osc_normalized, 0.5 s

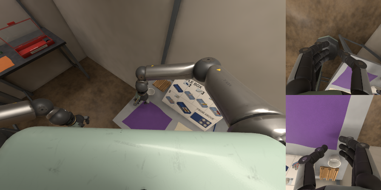R 433 19 127, 0 0 -100, 43 90 0, 30, tips 0 -25 145, 23 23 147, 0 23 147, -23 23 147. L 233 399 144, 1 1 -100, 95 -31 0, 22, tips 0 21 145, 23 -20 147, 0 -19 146, -23 -19 147. Base. Camera 119 4 824, 47 1 -88, 3 -100 0

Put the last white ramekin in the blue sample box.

[0.382, -0.256, -0.099, 0.000, 0.000, 0.000, 0.52, 0.000, 0.000, 0.000, 0.000, 0.000, 0.000, 0.000, 0.000, 0.000, 0.000, 0.000, 0.000, 0.001, -0.001, 0.000, 0.000, 0.000, 0.000, 0.65, 0.000, 0.000, 0.000, 0.000, 0.000, 0.000, 0.000, 0.000, 0.000, 0.000, 0.000, 0.000, 0.000, 0.000, 0.000]
